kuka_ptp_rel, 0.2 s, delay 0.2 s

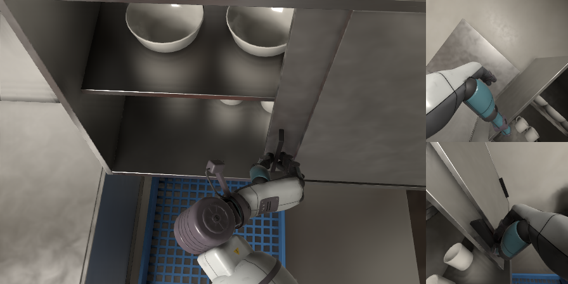R joints 152 55 -111 96 55 -99 144, 752 -476 1603, 81 -12 -57, -15 -99 -1, 5, tips 20 36 153, 29 61 152, 6 61 153. L joints 110 48 -44 120 -129 74 -57, 625 107 1717, 56 -81 -17, -82 -53 -19, 119, tips 21 13 152, 30 -130 154, 6 -130 154. Torso joints 538. Camera 396 -371 2405, 44 4 -90, 6 -100 -2

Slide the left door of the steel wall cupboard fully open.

R: PTP_REL {A1 0.02, A2 0.08, A3 0.04, A4 -0.13, A5 -0.02, A6 0.08, A7 -0.19}
R: GRIP(0.0)
L: PTP_REL {A1 0.05, A2 -0.07, A3 -0.04, A4 0.00, A5 -0.04, A6 0.06, A7 0.03}
